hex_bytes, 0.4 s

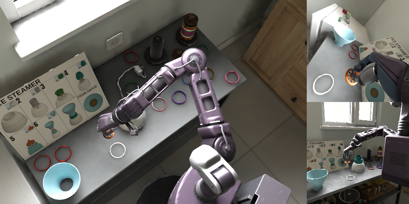R -99 1156 376, -1 100 0, -98 -1 -21, 3, tips 13 30 104, 20 42 105, 5 47 105, -8 34 48, -18 34 44. Base. Camera 1306, 6 91 40, 100 -7 0

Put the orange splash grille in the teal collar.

5444C961C80A8086C5FFF80080080080080080080080080080180C7F7800800800800800800
